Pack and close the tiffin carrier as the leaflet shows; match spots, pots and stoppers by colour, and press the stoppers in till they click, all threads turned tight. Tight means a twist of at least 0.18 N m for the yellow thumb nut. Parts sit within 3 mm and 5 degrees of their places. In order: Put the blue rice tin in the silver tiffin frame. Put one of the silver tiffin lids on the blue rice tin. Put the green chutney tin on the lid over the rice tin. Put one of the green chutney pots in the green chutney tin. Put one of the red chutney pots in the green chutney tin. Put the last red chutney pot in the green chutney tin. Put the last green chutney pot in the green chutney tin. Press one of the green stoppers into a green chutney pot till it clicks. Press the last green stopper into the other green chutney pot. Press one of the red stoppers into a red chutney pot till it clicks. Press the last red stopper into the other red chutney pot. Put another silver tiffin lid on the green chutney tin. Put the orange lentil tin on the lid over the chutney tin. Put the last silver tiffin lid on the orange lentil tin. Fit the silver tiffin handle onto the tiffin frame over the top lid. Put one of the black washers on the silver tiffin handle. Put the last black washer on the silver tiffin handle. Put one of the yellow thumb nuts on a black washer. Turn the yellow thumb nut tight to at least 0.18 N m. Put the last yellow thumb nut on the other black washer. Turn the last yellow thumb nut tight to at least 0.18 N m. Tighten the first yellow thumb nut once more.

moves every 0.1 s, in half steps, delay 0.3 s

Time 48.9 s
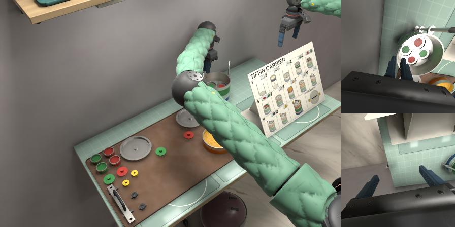C542 R633679571500600500422500438110e746644517 L531701551501600498556498418014e506634426

L426478435500486500540e457492454
L424500431500484500540e454502452
L423510429500484500540e453510449
L422518427500486500540e453516449
L425516429500486500540e458516452
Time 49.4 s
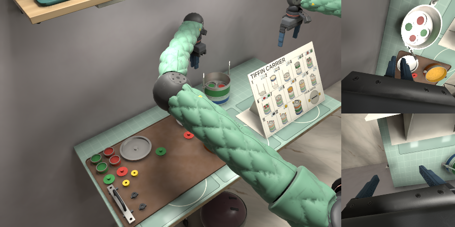C542 R633679571500600500422500438110e746644517 L514686536501600499565499424014e493625410

L423516429500484500540e459516451
L423516429500484500540e462518450
L421518428500486500526e463520449
L423518429500486500500e467518449
L423518429500484500500
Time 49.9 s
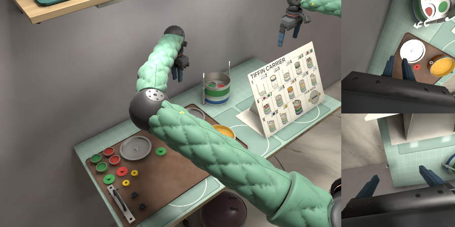C542 R633679571500600500422500438110e746644517 L493691518500600500576499434033e478625391

L424516431500484500500
L423516429498486499500
L423516429498486499500
L424518431500484500500e480518453
L423518429500484500500e481518452
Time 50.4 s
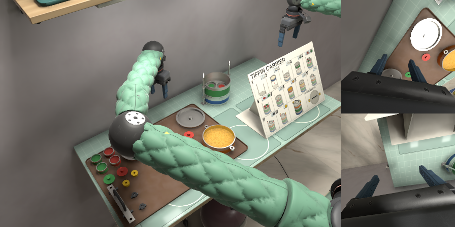C542 R633679571500600500422500438110e746645517 L472696499500600500584500446059e468628372

L424516431500486500500e483518456
L421518428500486500500
L421518428500484500500
L424516431499484502500
L424516431499486502500e491518461
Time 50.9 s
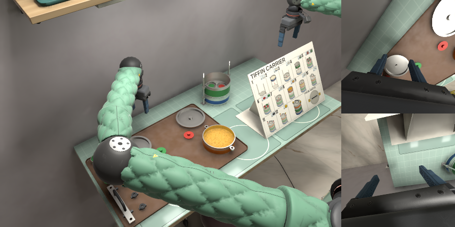C542 R633679571500600500422500438110e747645517 L453701482501600500590499457059e461631354

L424518431500486500500e491518464
L424518431500484500500e492522467
L423518429502484501500e492520470
L424520431502486501500
L426522432500486500500
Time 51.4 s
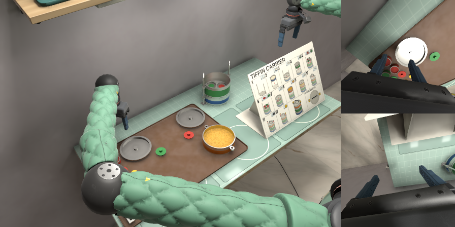C542 R633679571500600500422500438110e747645517 L429707461501600500596499472059e457635338

L441532445500488500500
L456540458499490502500
L476538475
L491524491
L500512497
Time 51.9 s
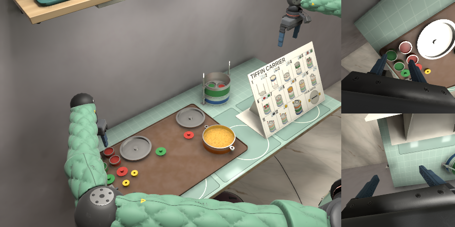C542 R633679571500600500422500438110e747645517 L409714444501600500599499485059e455640326

hold
hold
hold
hold
hold
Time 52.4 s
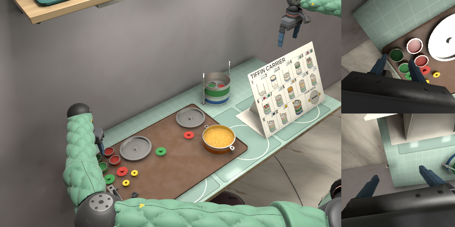C542 R633679571500600500422500438110e747645517 L406721441500600500599500488059e455643325

hold
L500496500
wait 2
L501502498
L500518497
L496532495e499514522
L495536496503500500500
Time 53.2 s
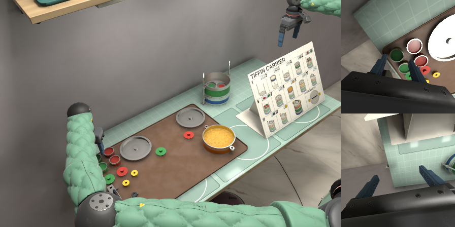C542 R633679571500600500422500438110e747645517 L406721441500600500599500488059e455643325

L498530499
L501522496500500500500
L501510498
L501504498
L501500498500500500460
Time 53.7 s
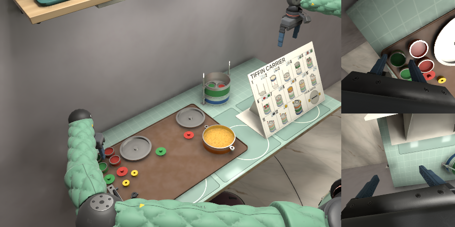C542 R633679571500600500422500438110e747645517 L405729441501600501599499488059e454646326

L501500498500500500460
L501500498500500500460
L501500498500500500490
L501500498500500500490
L501500498500500500490
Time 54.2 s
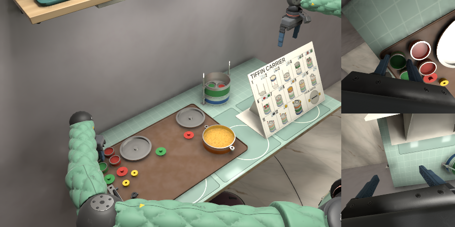C542 R633679571500600500422500438110e747645517 L405731441501600500599500488046e454647326

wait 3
L501472498
L506444499
L520420510502498501500
L541414522500494500500e506466522
L562428537500492500500e507466535
L579454547500490500500e506478544
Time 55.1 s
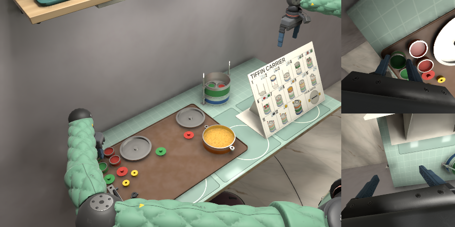C542 R633679571500600500422500438110e746645517 L405726441501600500599500488045e454645326

L586468552500488500500e505484551
L583472552500486500500e507484552
L587472553501486498500e508482557
L589474552501488498500
L589472552500488500500
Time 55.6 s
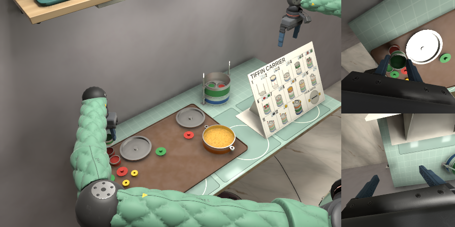C542 R633679571500600500422500438110e746645517 L423710452500600501600500496045e456636330

L586472552500488500500
L589472554501488498500e515482568
L586474552501488498500e517482569
L586474552500488500500e518484570
L587474550500488500500e520484571
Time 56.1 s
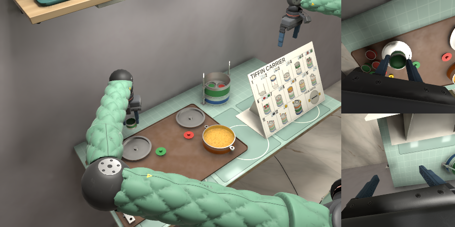C542 R633679571500600500422500438110e747645517 L447703467500600501600500508045e459630341

L589472552501488498500e523484574
L584472551501488498500e525486575
L587472553500486500500e530484578
L586474552500488500500e531486577
L586474552501488498500e534488579
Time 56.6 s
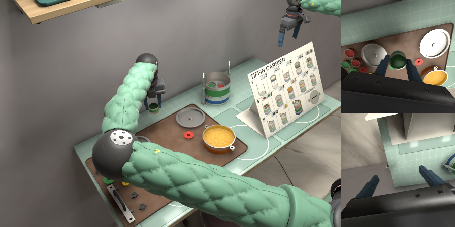C542 R633679571500600500422500438110e746645517 L468697481500600500598500519045e464623356

L586472552501488498500
L586472552500488500500
L587472550500488500500
L589474552500488500500
L586474552500488500500e552488582
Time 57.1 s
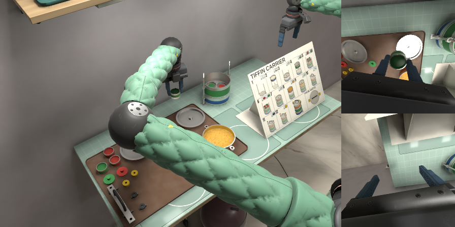C542 R633679571500600500422500438110e746645517 L494690498501600500595499532045e472617373

L584474551501486498500
L590474553503486500500
L584484551502488501500
L584498551500488500500
L576528545500490500500
